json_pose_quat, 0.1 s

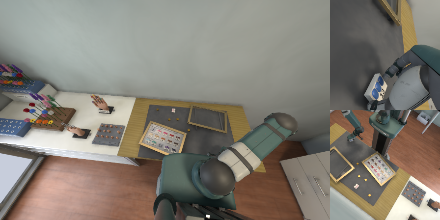R 259 -257 26, -15 -24 -96, 85 -53 0, 25, tips 15 18 124, 15 73 125, 7 43 68. Base. Camera 11 181 967, 56 6 -83, 11 -99 0
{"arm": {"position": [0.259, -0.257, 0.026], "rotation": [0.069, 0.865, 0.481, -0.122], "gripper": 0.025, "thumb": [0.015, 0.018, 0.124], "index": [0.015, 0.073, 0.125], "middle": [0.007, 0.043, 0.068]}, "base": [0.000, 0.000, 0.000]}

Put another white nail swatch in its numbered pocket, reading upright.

{"arm": {"position": [0.265, -0.252, 0.046], "rotation": [0.054, 0.869, 0.479, -0.112], "gripper": 0.010, "thumb": [0.016, 0.026, 0.123], "index": [0.016, 0.066, 0.124], "middle": [0.007, 0.043, 0.065]}}
